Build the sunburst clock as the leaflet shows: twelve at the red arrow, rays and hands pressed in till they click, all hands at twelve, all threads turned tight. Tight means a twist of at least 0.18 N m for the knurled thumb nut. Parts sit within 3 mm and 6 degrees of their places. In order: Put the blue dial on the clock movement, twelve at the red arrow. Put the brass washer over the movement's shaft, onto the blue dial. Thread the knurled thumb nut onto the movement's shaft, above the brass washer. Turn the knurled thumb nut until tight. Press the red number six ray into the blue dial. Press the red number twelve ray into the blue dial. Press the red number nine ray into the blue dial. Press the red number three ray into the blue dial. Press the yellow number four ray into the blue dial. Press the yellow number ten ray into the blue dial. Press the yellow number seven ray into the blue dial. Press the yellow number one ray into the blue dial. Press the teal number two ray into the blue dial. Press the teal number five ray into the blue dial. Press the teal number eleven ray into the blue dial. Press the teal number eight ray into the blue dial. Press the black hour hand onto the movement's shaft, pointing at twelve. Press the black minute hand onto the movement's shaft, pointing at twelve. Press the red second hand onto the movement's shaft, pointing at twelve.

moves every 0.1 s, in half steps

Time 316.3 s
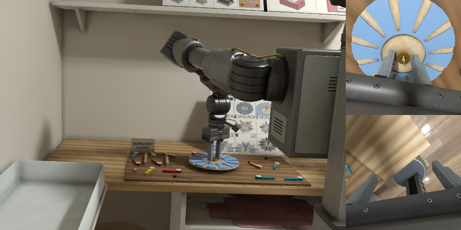C511 R683558603500600500589500455110e737472579 L545611622499600500425499434034e505506593

hold
hold
hold
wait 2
L500500500500450500500
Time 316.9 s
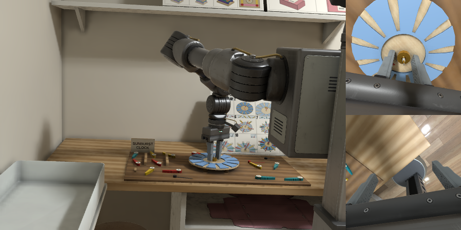C511 R683558603500600500589500455110e737472579 L545611622499600500424499435034e505506593

L500500500500402500500
L500502498500378500500
L500500500500376500500
L500500500500376500500
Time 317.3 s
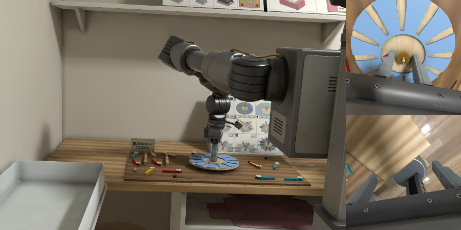C511 R682558603500600500589500455110e737472579 L545612622499600499491499400034e503510593

L500500500500376500500
L500500498500374500500e492516497
L500500500500374500500
L500500500500378500500
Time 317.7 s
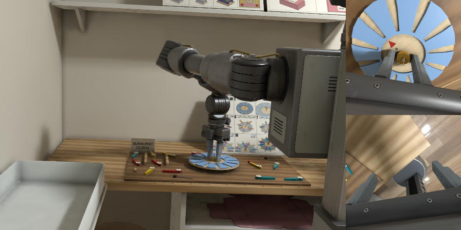C511 R682558603500600500589500455110e737472579 L545611622500600499563499423034e501514592

L500500500500376500500
L500500500500376500500
L500500500500374502500e492514499
L500500500500376502500
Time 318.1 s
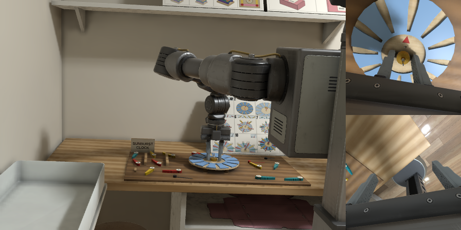C511 R682558603500600500589500455110e737472579 L545611622501600499599499511034e499518591

Re500500500 L500500500500376500500e500496500
L500500500500374500500
L500498500500376500500e498502498
L500500498500378500500e500496500
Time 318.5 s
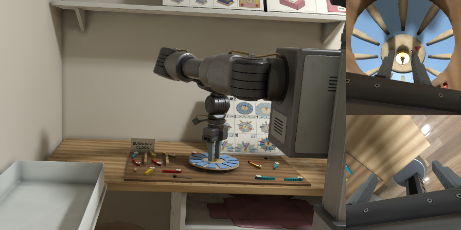C511 R683558603500600500589500455110e737472579 L545611622501600500555499583034e499519591

L500500500500376500500e502494500
L500500500500374500500
Re502502498 L500500500500374500500e502500502
L500498500500376500500e504490503
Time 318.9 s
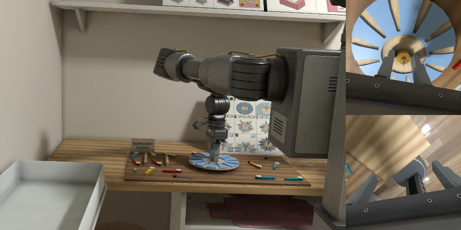C511 R683558603500600500589500455110e737472579 L545612622500600501470499595034e499519591

Re500502502 L500498500500376500500
L500502500498376500500e504498503
L498502500498376500500e504494503
L500496502500376500500
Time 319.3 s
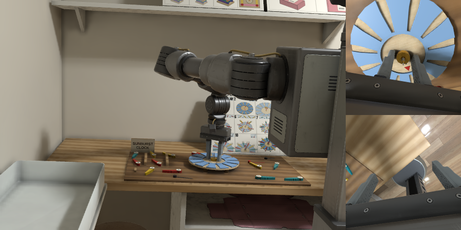C511 R682558603500600500589500455110e737472579 L545611623500600501408500538034e500517591

L500502498500382500483
L500500498500424500500
L500500498500466500500
hold
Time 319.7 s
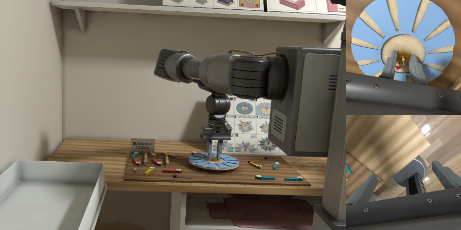C511 R682558603500600500589500455110e737472579 L545611622499600500402499482024e499520591

hold
hold
hold
L500500500500548500490e502486502
L500500500500598500500
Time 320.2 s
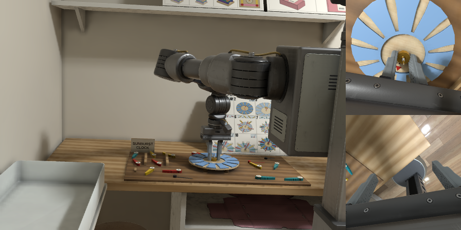C511 R682558603500600500589500455110e737472579 L545611622499600500400500493024e499519591

L500500500500622500500
L502500500500624500500
L500500500500624500500e508478503
L500500500500624500500
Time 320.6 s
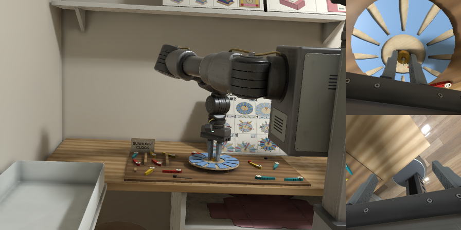C511 R682558603500600500589500455110e737472579 L545611622500600501431500572023e500516591

L500500500500622500500
R500500500 L500500500500624500500
L500500500500624500500e506480501
L500500500500624500500
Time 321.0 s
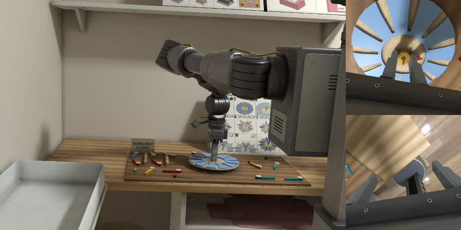C511 R682558603500600500589500455110e737472579 L545611622501600500511500599023e501512592

L502500500500624500500
L502500502500624500500e510476504
L502500502500624500500
L500500500500624500500e506496503
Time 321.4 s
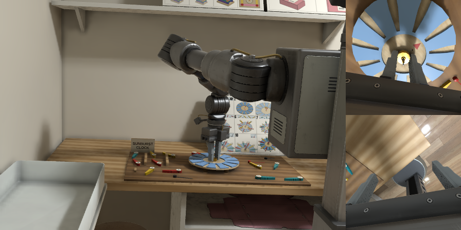C511 R682558603500600500589500455110e737473579 L545612622501600500584500555023e504508592

L500500500500624500500
L500500500500624498500
L500500500500624498500e500502500
L502500500500624500500
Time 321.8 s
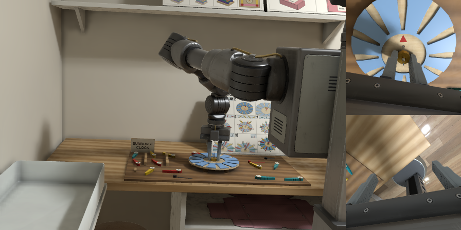C511 R682558603500600500589500455110e737472579 L545612622500600499595500470023e504508593

L502500500500624500500e498502500
L502500500500626500500
L502500500500624498500
L502500500500624500500e498502500
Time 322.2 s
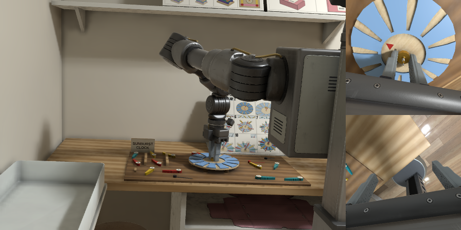C511 R682558603500600500589500455110e737472579 L545612622499600499538500407023e505507593

L502500500500624500500
L502500500498624500500
L502500500498624500500
L502500500500618500511
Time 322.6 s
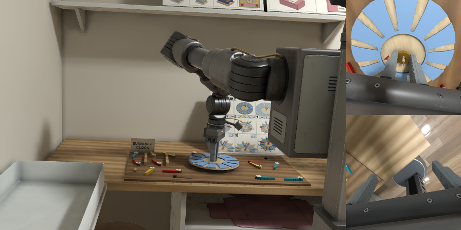C511 R682558603500600500589500455110e737472579 L545612622499600500452499412023e506506593

L500500500500578500500
L500500500500534500500
hold
hold
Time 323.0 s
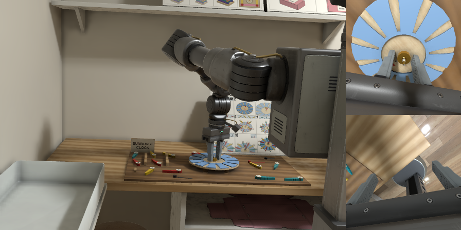C511 R683558603500600500589500455110e737472579 L546612622499600500425499434034e506505594

hold
hold
L500500500500452500500
L498500500500402500500
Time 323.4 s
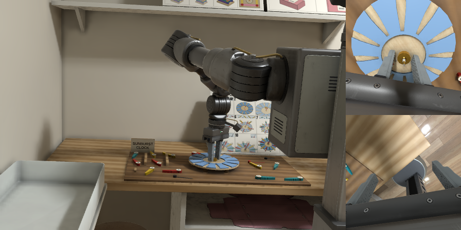C511 R683558603500600500589500455110e737472579 L546612622499600500441499420034e506505593

L498500500500378500500
L500500498500374500500e487518496
L500500498500374500500
L500500498500376500500
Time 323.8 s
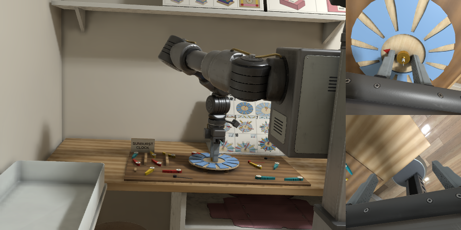C511 R682558603500600500589500455110e737473579 L545612622499600499525499403034e504509593

L500500500500376500500
L500500502500376500500e490516496
L500500500500376500500
L500500500500376500500
